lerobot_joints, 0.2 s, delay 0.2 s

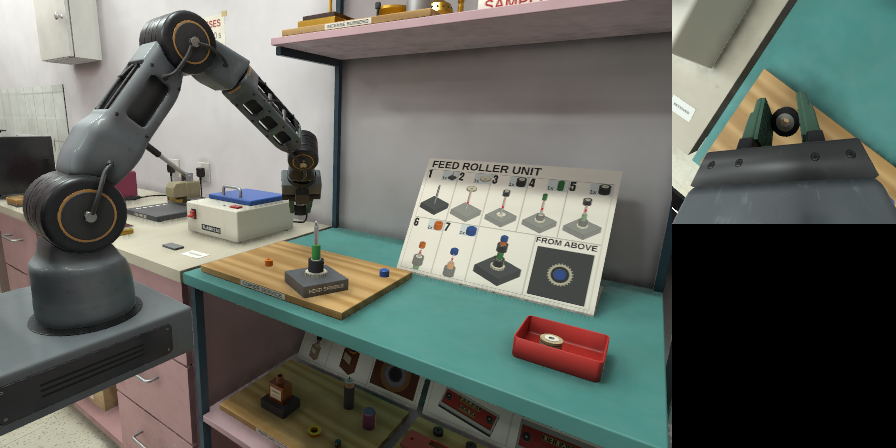R joints 4 29 100 54 37 87, 607 51 1000, 44 45 -78, 73 -68 1, 31. Torso joints 508. Base. Camera -189 -694 1208, 77 60 -23, 62 -78 2
{"j1.pos": 4.3, "j2.pos": 28.7, "j3.pos": 100.3, "j4.pos": 54.3, "j5.pos": 36.8, "j6.pos": 87.5, "grip.pos": 33, "t1.pos": 508.0, "forward.pos": 0.0, "left.pos": 0.0, "turn_left.pos": 0.0}

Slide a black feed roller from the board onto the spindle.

{"j1.pos": 10.4, "j2.pos": 16.2, "j3.pos": 109.5, "j4.pos": 50.6, "j5.pos": 37.0, "j6.pos": 94.8, "grip.pos": 0, "t1.pos": 508.0, "forward.pos": 0.1, "left.pos": 0.0, "turn_left.pos": 0.0}
